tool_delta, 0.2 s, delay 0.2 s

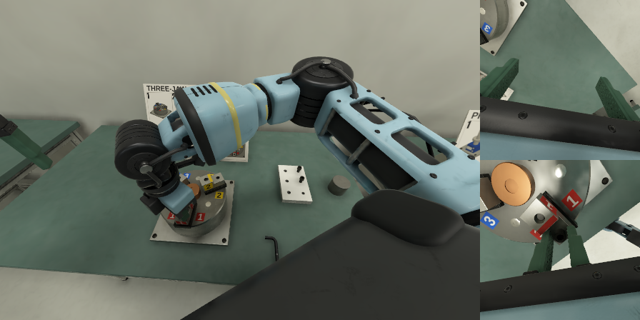R -147 372 181, 0 100 0, 82 0 -57, 21. L -401 203 167, 0 100 -1, -90 0 -44, 110. Base. Head -26 46. Camera 506, 0 72 70, 100 0 0

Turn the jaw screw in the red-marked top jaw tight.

R500500491500500455508 L500500500 B500500500 E501500
